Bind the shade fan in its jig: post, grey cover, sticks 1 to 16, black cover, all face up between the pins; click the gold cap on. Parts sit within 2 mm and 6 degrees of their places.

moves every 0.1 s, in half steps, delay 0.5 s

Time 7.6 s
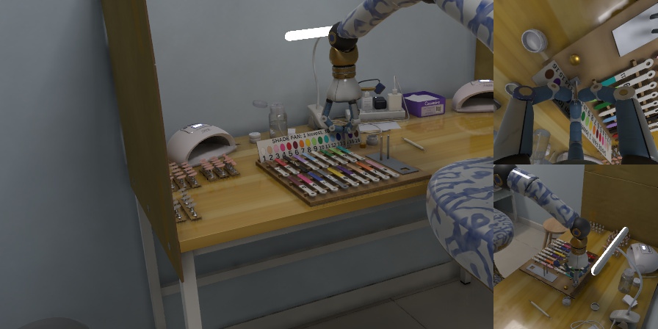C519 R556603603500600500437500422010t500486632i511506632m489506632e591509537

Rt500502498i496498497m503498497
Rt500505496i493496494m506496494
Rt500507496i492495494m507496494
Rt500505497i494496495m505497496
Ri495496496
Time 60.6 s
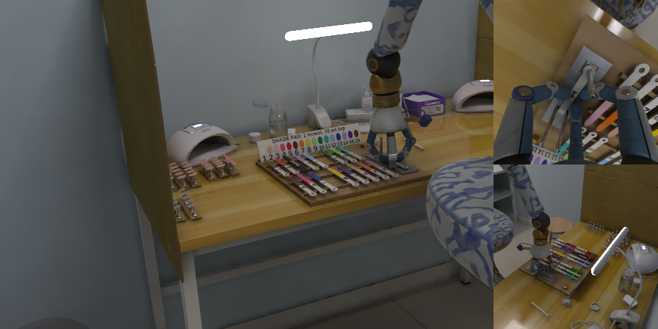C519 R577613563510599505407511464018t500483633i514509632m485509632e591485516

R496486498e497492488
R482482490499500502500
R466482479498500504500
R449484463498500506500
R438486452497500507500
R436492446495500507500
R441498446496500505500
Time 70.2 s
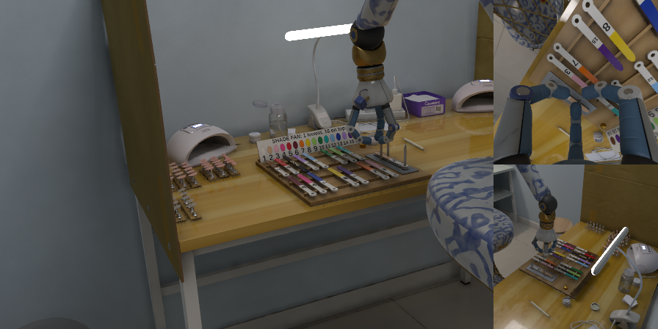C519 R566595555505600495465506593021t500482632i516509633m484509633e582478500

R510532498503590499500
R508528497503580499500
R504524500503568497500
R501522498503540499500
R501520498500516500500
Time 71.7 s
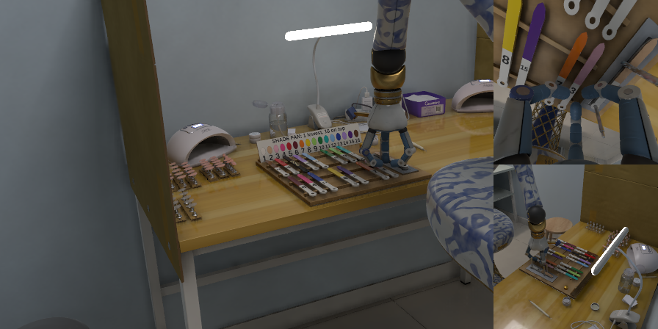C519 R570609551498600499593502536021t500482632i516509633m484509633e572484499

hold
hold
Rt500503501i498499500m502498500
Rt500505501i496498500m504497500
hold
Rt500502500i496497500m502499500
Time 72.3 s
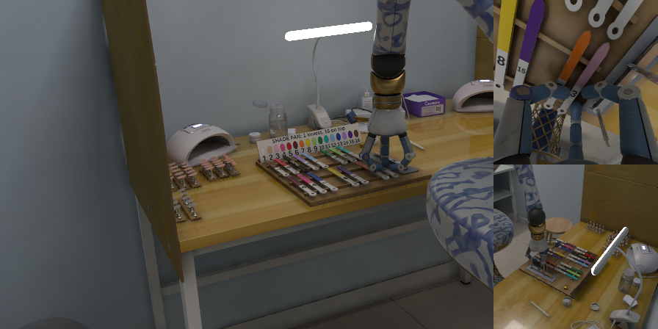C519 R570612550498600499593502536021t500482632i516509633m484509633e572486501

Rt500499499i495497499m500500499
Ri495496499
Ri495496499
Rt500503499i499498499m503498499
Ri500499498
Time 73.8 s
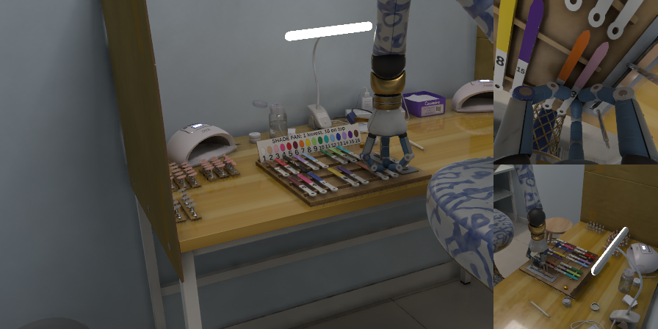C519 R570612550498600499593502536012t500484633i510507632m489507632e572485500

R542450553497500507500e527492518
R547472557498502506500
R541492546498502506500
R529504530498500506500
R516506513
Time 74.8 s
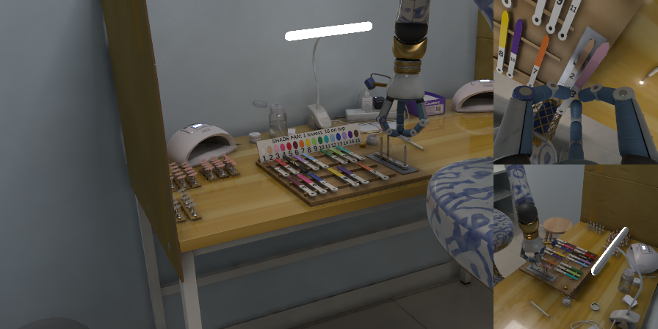C519 R582597565490599496593511535012t500484633i510507632m489507632e582482506

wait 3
R490502493497500507500
R481504488494498515500
R487508490494498513500
R495510496
R500510500
R500510500
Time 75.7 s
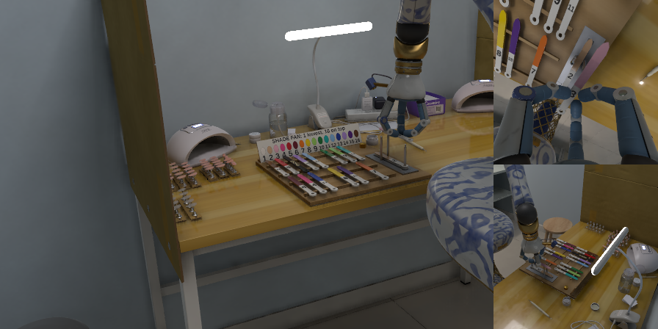C519 R582597564488599495593513535012t500484633i510507632m489507632e583482506

R500508500
R500508500
R500506500
R500504500
R500502500
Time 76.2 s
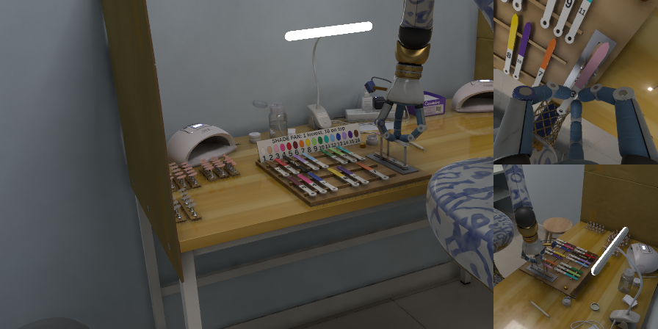C519 R580599563482598492591519536012t500484633i510507632m489507632e584482508

hold
hold
hold
R501496498512500503500
R501492498519500506500
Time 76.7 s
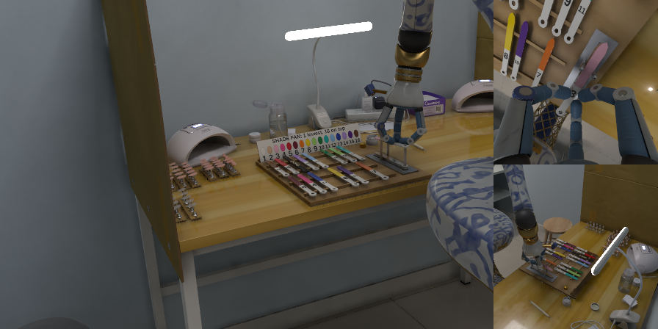C519 R580601563482598492591519536012t500484633i510507631m489507632e583483509

R502494496515500505500
R500500500
R499504502
R500504500
hold
hold
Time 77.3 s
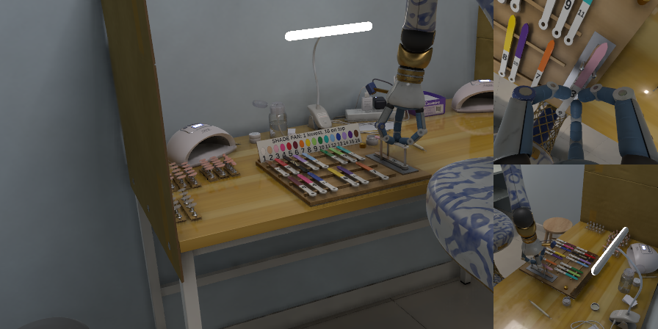C519 R580600563480598501591518537012t500484633i510507631m489507632e586480506

hold
R502514501
R502528501
R500540500
R499544497502500501500
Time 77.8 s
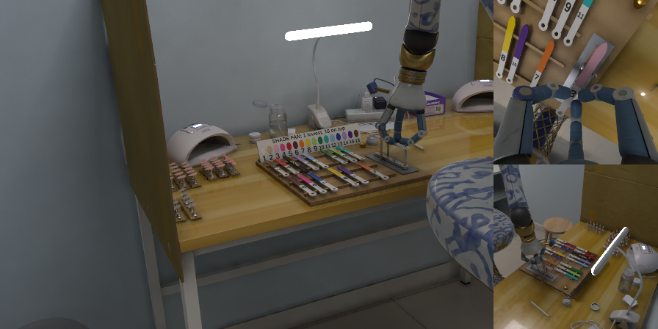C519 R579601563480598502591518538012t500484633i510507631m489507631e586480506

R501536498
R502524501
R500512500t500502498i501499500m499500500
Rt500500499i504501501m497501501
Rt500499499i506502501m495502501
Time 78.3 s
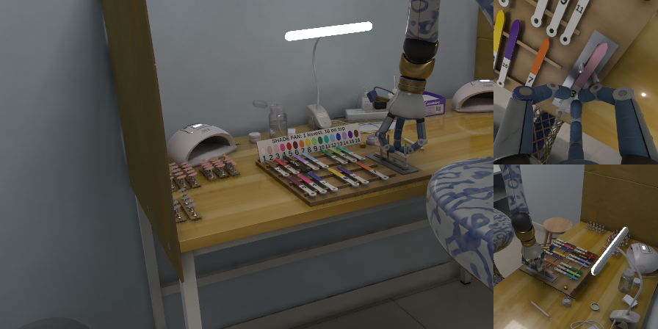C519 R579608563480598502591518538012t500484633i510507631m489507631e585483511

Rt500498500i506502501
hold
hold
hold
hold
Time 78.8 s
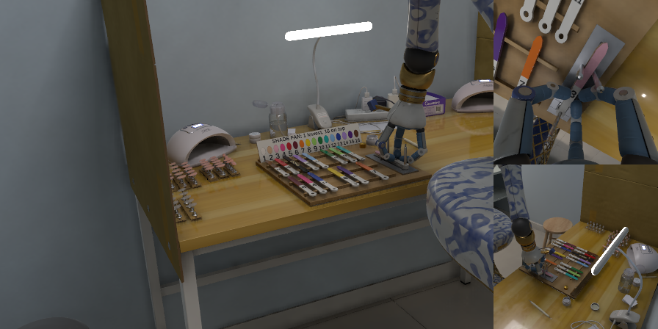C519 R579611563479598503591518538015t500484632i512508632m487508632e585485513

R500492500
R500484500
R500468500
R500454500
R500440500
R498436499500496500500
R483454493498476499500
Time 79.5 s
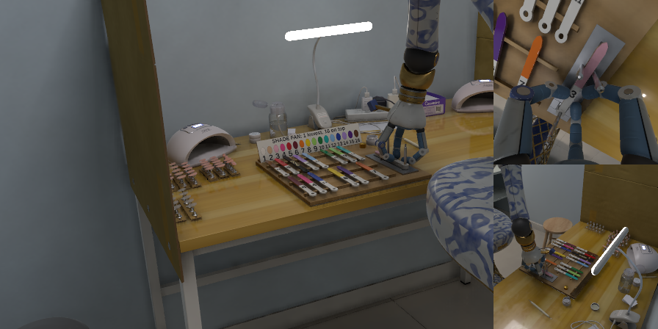C519 R579610563479598503591518538021t500482633i516510633m484509632e585484512

R467480486499454497500
R453500478500436496500e481506494
R445506472500426496500e476510496
R439510469500418496500e475510498
R439510469502412496500e477510499
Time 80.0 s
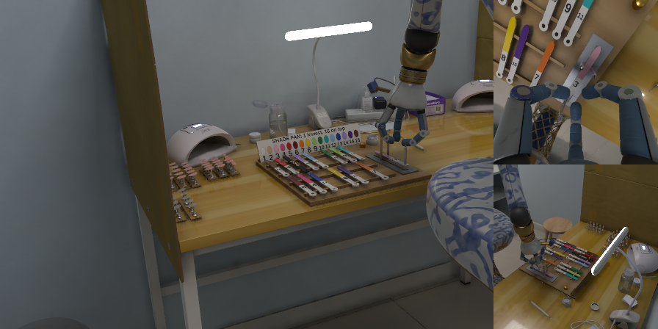C519 R579597562479598502590518540021t500482633i516510633m484509632e588478504

R439512469503406497500e475512498
R439512469503402497500
R439512469505400498500
R440514468505398498500
R440514468506396501500
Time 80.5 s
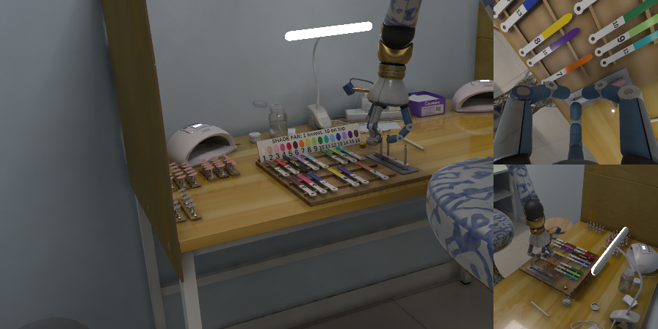C519 R566597556486599491549515586021t500482633i516510633m484509632e582480503

R438514467506396501500
R440514468506396502500
R442516468506400502500
R442518468505404504500
R443518467505408504500
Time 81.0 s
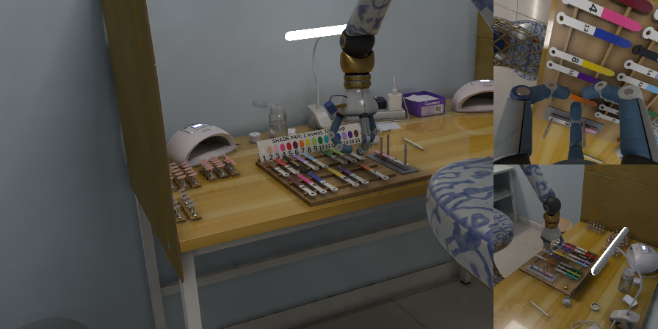C519 R551601547499599489463510592021t500482633i516510633m484509632e576483501

R449516472502414505500e483512495
R456516475502422505500e486510498
R467514481502432505500
R478512486500442504500
R490508493501464503500
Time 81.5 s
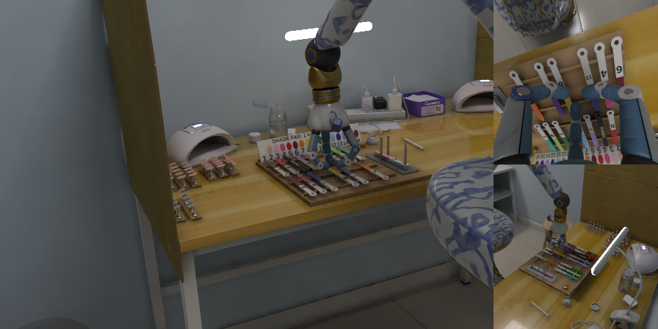C519 R535605539505600497404505527021t500482633i516510633m484509632e572485500

hold
R500500500
hold
hold
R501506498
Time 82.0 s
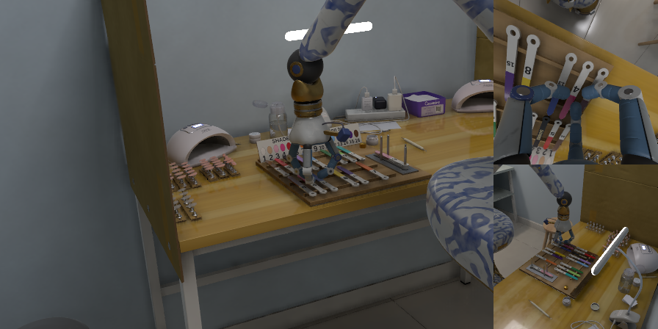C519 R526609534502600500406502466021t500482633i516510633m484509632e570487501

R501512498
R501512498
R501508498
hold
R500502500
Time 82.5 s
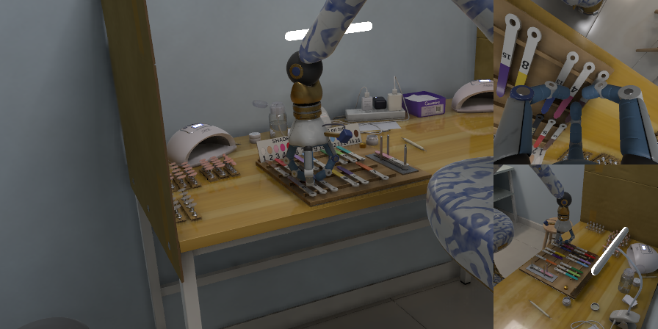C519 R525609534502600501407502464021t500482633i516510633m484509632e569488501

Rt500503500i498499500m502499500
Rt500506500i496498500m504498500
hold
Rt500505500i497498501m504498501
Rt500499499i496497500m499500500
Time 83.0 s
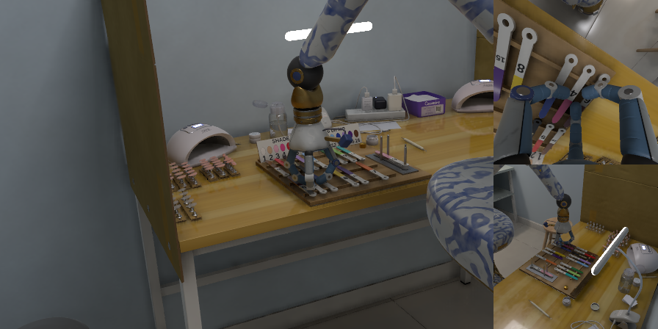C519 R526612533502600501407502464020t500482633i516509632m484509632e569488502

Ri496496500
Ri495496499
Rt500504498i499498498m503497498
hold
hold
R500492500t500504499i501498499
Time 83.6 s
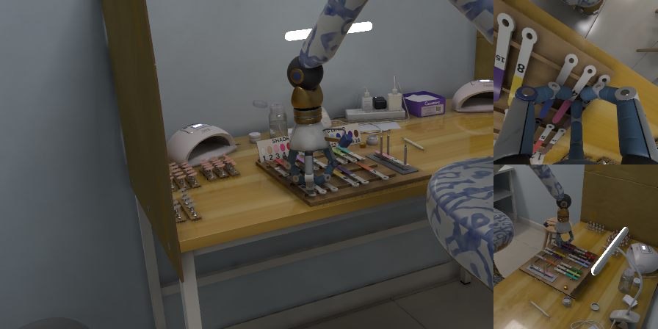C519 R526612533502600501407502464014t500485633i512508633m488509633e569489502

R504486502
R520478513
R541472526501500498500
R566468539
R583468549502502496500
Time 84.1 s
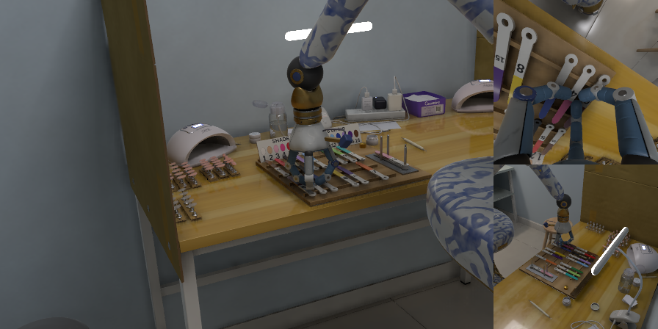C519 R526612534502600501407502464012t500484633i510508632m489508632e569488501

R594470556502502496500
R594474556500500496500
R595476556500500496500
R596476555502500494500
R594478554
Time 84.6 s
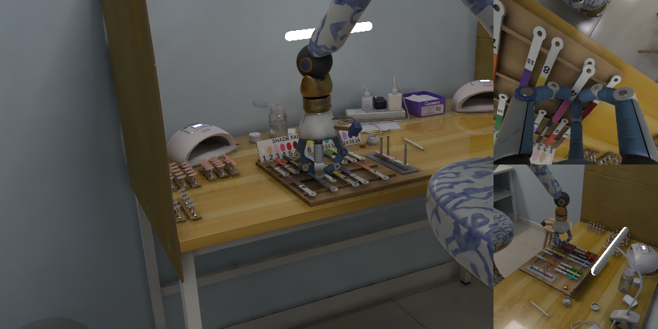C519 R536605540502600502407503464012t500485634i510508632m489508632e578483503

R588482549502500496500e533490505
R571488537502502496500
R548492525502502494500
R525496513
R509500504
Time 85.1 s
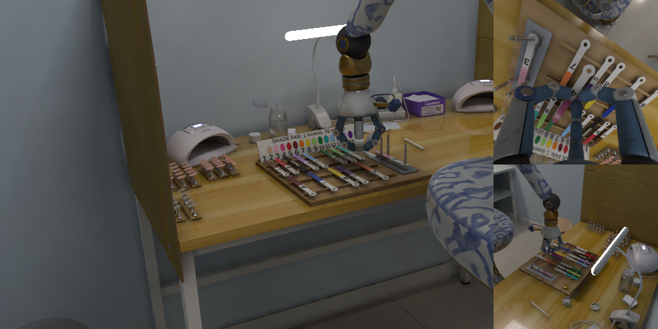C519 R561599554506600503407506465012t500485634i510508632m489508632e591478506

hold
hold
R507500503506498492500
R515502505509498484500
R512506503507498488500
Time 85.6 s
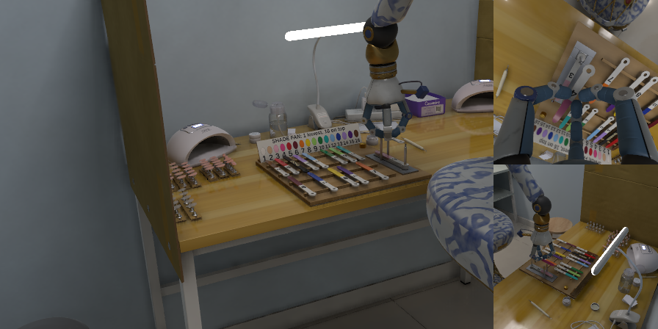C519 R575596562508600504407509466012t500485634i510508632m489508632e594477507

R506510502
R502512501
R500510500
R500508500
R500506500
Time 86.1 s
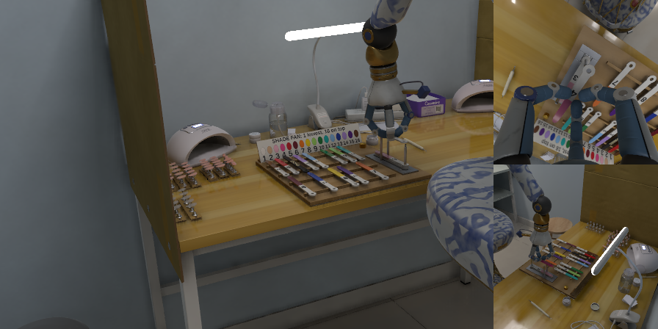C519 R577597562515599508408517465012t500485634i510508632m489508632e591477506

R500506500
R500506500
hold
hold
hold
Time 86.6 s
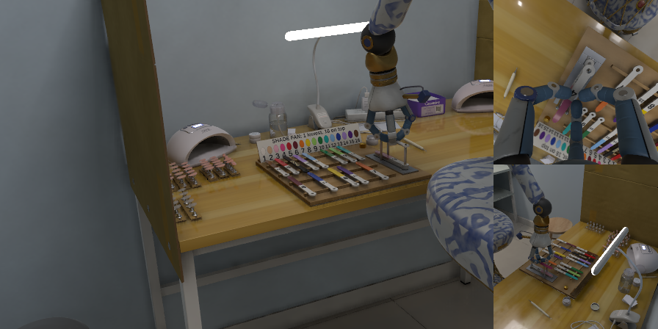C519 R577599563516598509408518465012t500485634i510508632m489508632e590478507

R500512500
R501526498
R501536498502500501500
R500540500
R500534500
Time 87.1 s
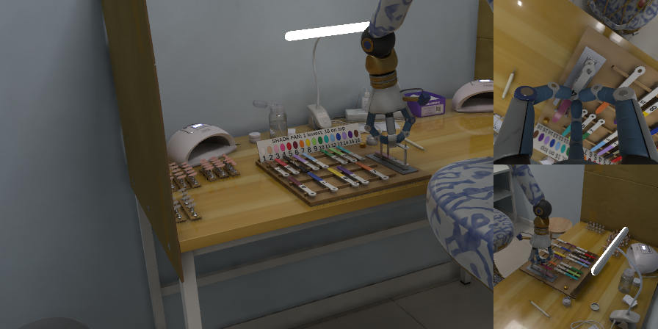C519 R577600563516598509408518465012t500485634i510508632m489508632e590479507

R500524500i500498499
Rt500502498i501499500m500499500
Rt500500498i504500500m497500500
R500502500t500498499i505501501m495501501
Rt500497499i505501501
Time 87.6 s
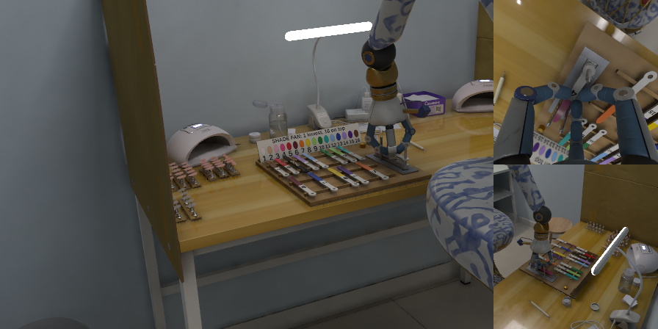C519 R577609563516598509408518465012t500485634i510508632m489508632e587483511

Ri504501501
Rt500499500
Ri501501500
hold
hold
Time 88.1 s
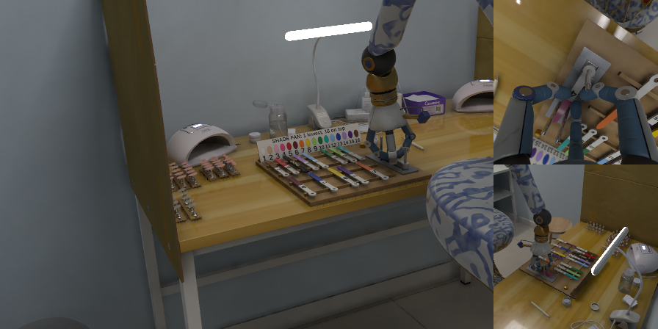C519 R577610563516598509408518465017t500483633i513508632m486508632e586484512

R500492500
R496486498
R477484497499500502500
R452486495497500503500
R425488498496500505500
R410492501498500506500
R401496503497500507500
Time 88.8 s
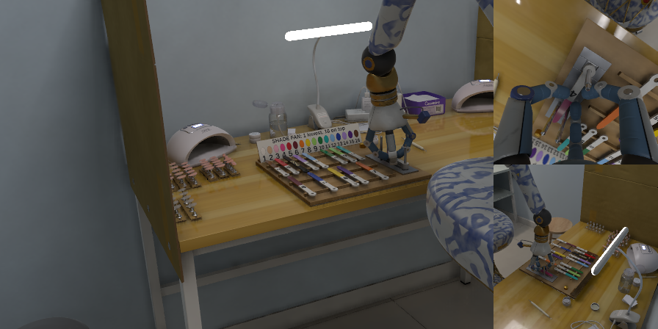C519 R577610563515598509408518465020t500482633i516509633m485509633e587483511

R400498505495500507500
R399498507495500507500
R399500507498500506500
R398502508498500506500
R400504509497500507500
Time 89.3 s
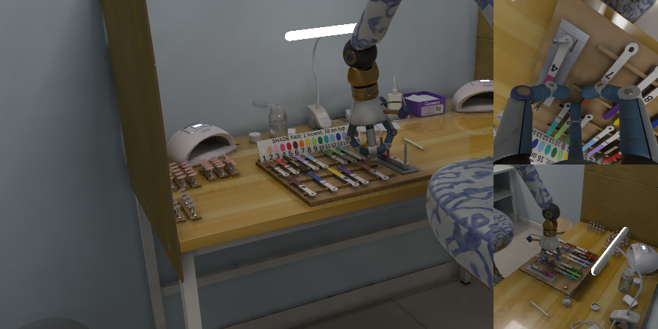C519 R560607562512599507407514465020t500482633i516509633m485509633e582486511

R402506510497500507500e459548509
R409508509497500507500e459550509
R425510507497500507500
R449512506499500508500
R475508502
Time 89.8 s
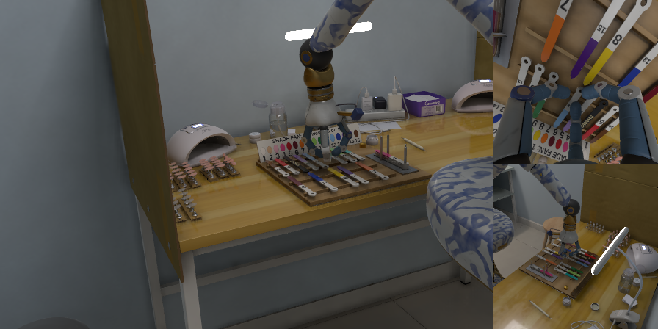C519 R534607564508600503407508464020t500482633i516509633m485509633e572496515

R491502501
hold
hold
R500506500
R500512500
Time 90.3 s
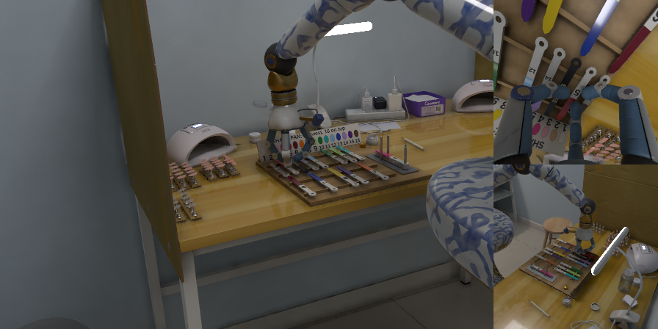C519 R515609565502600501407502464020t500482633i516509633m485509633e565506517

R500514500
R500510500
R500506500
hold
hold
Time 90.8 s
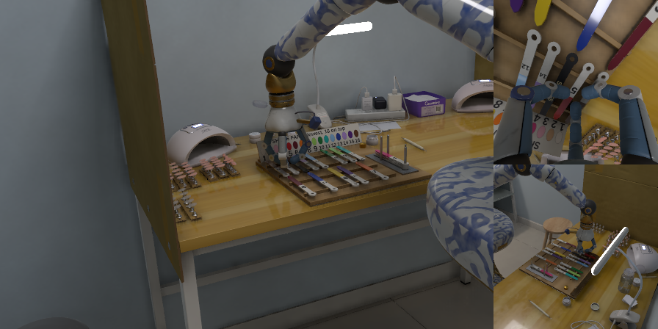C519 R514610565502600501407502464020t500482633i516509633m485509633e564506517

Rt500505500i496497500m504498500
hold
Rt500505500m504498500
Rt500500499i495497500m500500499
Rt500501499i499498499m501498499
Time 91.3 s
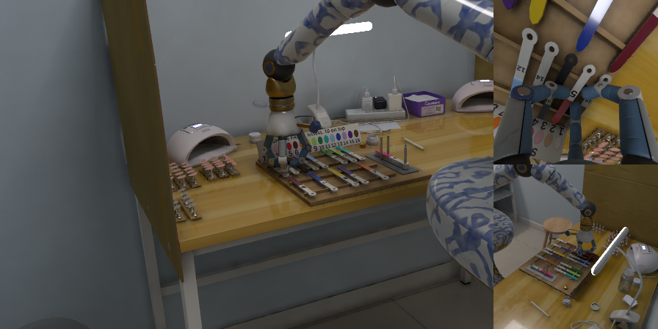C519 R514612565502600501407502464020t500482633i516509632m485509633e564507517

Rt500502498i498497498m503497498
hold
Rm502498499
hold
hold
R500492500
